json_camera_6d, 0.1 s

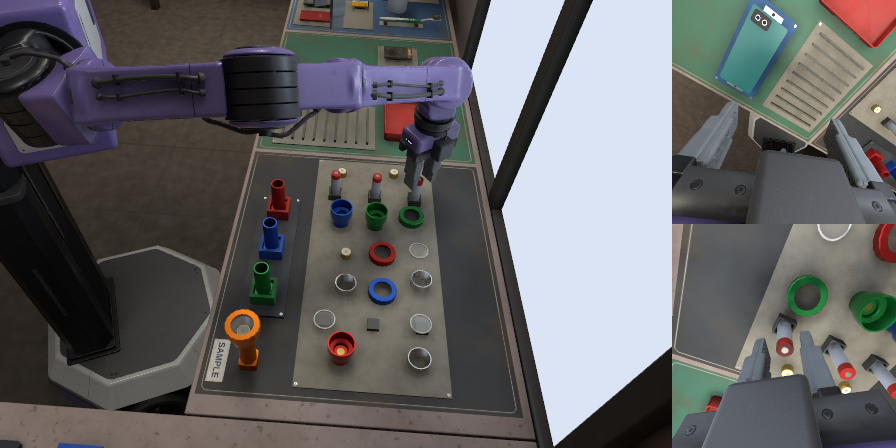R 161 -90 953, -4 66 75, -84 38 -38, 34. L -16 -447 1040, -4 66 75, 35 72 -60, 94. Base. Camera 722, 4 -66 -75
{"right": {"position": [0.161, -0.090, 0.953], "rotation": [0.539, 0.650, -0.536, -0.841, 0.382, -0.383], "gripper": 0.034}, "left": {"position": [-0.016, -0.447, 1.040], "rotation": [0.937, -0.233, 0.258, 0.345, 0.718, -0.604], "gripper": 0.094}, "base": [0.000, 0.000, 0.000]}

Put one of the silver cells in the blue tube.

{"right": {"position": [0.161, -0.090, 0.953], "rotation": [0.539, 0.650, -0.536, -0.841, 0.382, -0.383], "gripper": 0.012}, "left": {"position": [-0.016, -0.447, 1.040], "rotation": [0.937, -0.233, 0.258, 0.345, 0.718, -0.605], "gripper": 0.094}, "base": [0.000, 0.000, 0.000]}
